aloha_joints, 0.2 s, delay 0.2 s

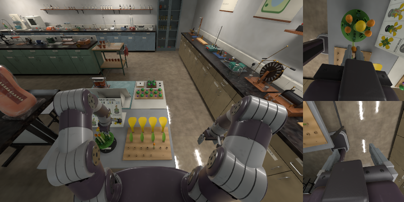R joints 36 8 42 104 0 26 -36, 315 -375 229, 0 0 -100, 0 -100 0, 94. L joints 15 17 33 102 -26 26 98, 395 321 227, 0 20 -98, 100 -1 0, 15. Torso joints 836. Base. Camera 24 0 903, 71 0 -70, 0 -100 0
[0.258, 0.303, 0.584, 1.787, -0.447, 0.457, 1.706, 0.15, 0.631, 0.139, 0.726, 1.823, 0.001, 0.455, -0.632, 1.00, 0.836, 0.000, 0.000, 0.000]

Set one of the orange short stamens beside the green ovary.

[0.337, 0.398, 0.628, 1.700, -0.529, 0.391, 1.725, 0.05, 0.631, 0.137, 0.727, 1.824, -0.001, 0.454, -0.631, 1.00, 0.836, 0.000, 0.000, 0.000]
